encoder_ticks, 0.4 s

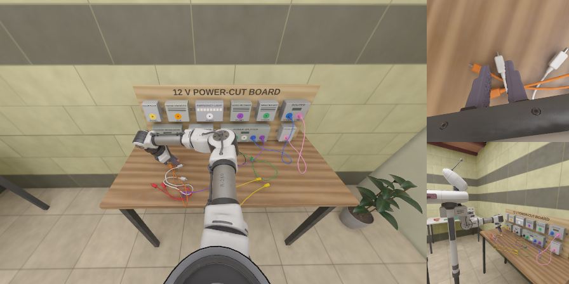R joints 7 93 -103 86 73 -99 138, 765 237 861, 27 -42 -87, -85 -53 -1, 20. Torso joints 640. Base. Camera 255 5 1441, 76 4 -65, 6 -100 0
2126,3103,881,3031,2880,918,3612,20,640,0,0,2048

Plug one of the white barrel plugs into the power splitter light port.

2144,3087,844,3047,2850,967,3592,20,638,0,0,2048
